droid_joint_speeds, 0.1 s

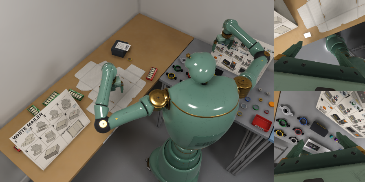R joints 90 56 -70 90 137 -135 84, 500 -356 1109, 0 0 -100, 0 -100 0, 110. L joints -66 69 99 131 164 -150 91, 229 472 1137, 0 0 -100, 12 -99 0, 110. Torso joints 366. Base. Camera -623 484 2301, 58 -11 -81, -19 -98 0

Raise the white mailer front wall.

[0.01, 0.01, 0.00, 0.02, 0.01, 0.00, 0.02, 0.00, 0.00, -0.02, 0.00, 0.00, 0.00, 0.00, -0.01, 0.00, 0.000, 0.094, 0.045, 0.55]
